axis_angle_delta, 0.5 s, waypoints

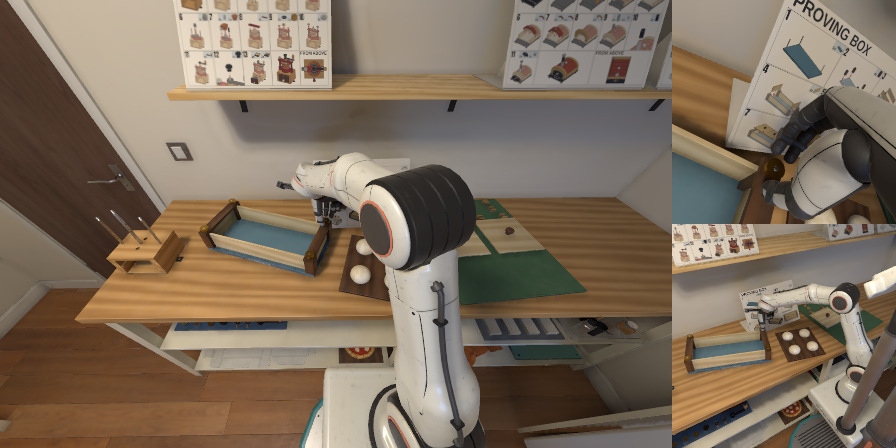R 682 198 1015, -1 -1 -100, 93 -38 0, 35, tips 23 36 177, 34 93 178, 9 93 178, -14 57 91, -30 55 84. Base. Head 0 44. Camera 24 158 1614, 72 0 -70, 0 -100 0

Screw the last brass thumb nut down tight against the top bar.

position: 0.0 -0.1 -0.9; rotation: 0.02 -0.01 1.00 24.7; gripper: 2.0; thumb: -0.2 0.9 0.0; index: 0.0 -0.7 0.0; middle: 0.0 -0.5 0.0; ring: 0.0 0.0 0.3; little: 0.1 0.0 0.1
base: 0.0 0.0 0.0
